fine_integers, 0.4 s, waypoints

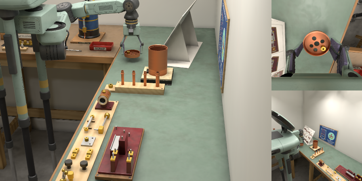R 536 322 51, 1 -1 -100, -99 -11 -1, 82. Camera 852 -1664 783, -13 89 -43, 99 14 -1
53554,32223,5065,23363,-20993,146,8195

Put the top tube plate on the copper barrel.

59141,24576,15049,27246,-15665,106,7239
